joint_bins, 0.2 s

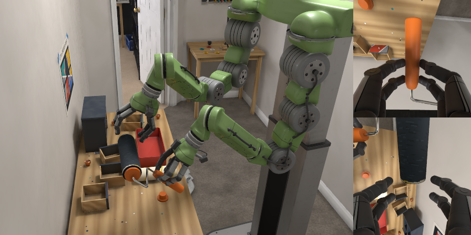R joints -32 17 54 59 34 -136 79, 601 48 358, 46 -4 -89, 88 -6 46, 70, tips 18 -43 147, 18 43 147, -18 43 146, -18 -43 147. L joints -5 -6 10 127 142 115 52, 520 161 240, 61 -5 -79, 9 100 0, 21, tips 18 19 146, 18 -18 146, -18 -18 146, -18 19 146. Torso joints 786. Base. Camera 763 1011 938, -28 -83 -48, -95 31 1

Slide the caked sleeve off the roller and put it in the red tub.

120 145 113 114 115 144 129 143 128 128 128 128 128 128 128 128 128 128 128 128 128 128 128 128 128 128 128 13 128 128 128 128 128 128 128 128 128 128 128 128 128 128 128 128
